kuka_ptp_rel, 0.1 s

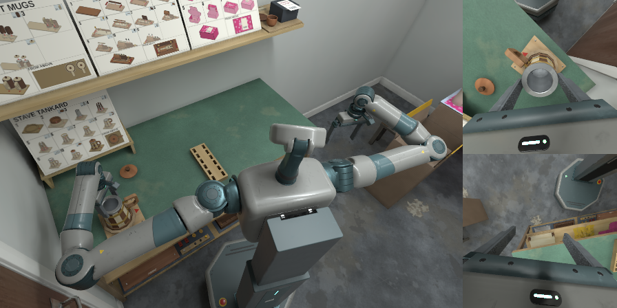R joints 48 89 -21 136 -71 109 -130, 335 -449 296, 0 0 -100, 0 100 0, 128. L joints 102 112 -100 118 87 -93 76, 284 644 158, 1 0 -100, -94 34 -1, 94. Torso joints 754. Base. Camera -361 321 1226, 60 -19 -78, -24 -97 6

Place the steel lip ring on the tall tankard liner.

R: PTP_REL {A1 -0.05, A2 0.17, A3 -0.03, A4 -0.02, A5 0.01, A6 -0.15, A7 -0.14}
L: PTP_REL {A1 0.06, A2 0.01, A3 0.46, A4 0.10, A5 0.21, A6 -0.46, A7 0.07}
L: GRIP(84.1)
